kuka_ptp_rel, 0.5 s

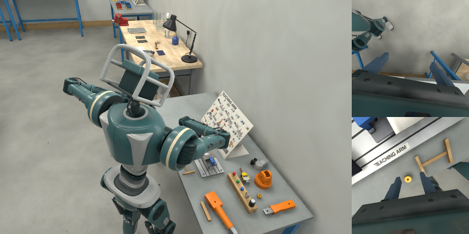R joints 67 13 -99 82 71 -78 -54, 418 -21 839, -5 -7 -100, -79 -60 8, 50. L joints 70 85 -97 129 72 -71 2, 300 344 930, 0 0 -100, 71 70 0, 110. Torso joints 484. Base. Camera -530 -558 1956, 66 43 -62, 57 -82 5

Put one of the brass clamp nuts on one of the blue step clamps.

R: PTP_REL {A1 -3.57, A2 -3.52, A3 -2.32, A4 -3.84, A5 -4.38, A6 6.77, A7 -9.00}
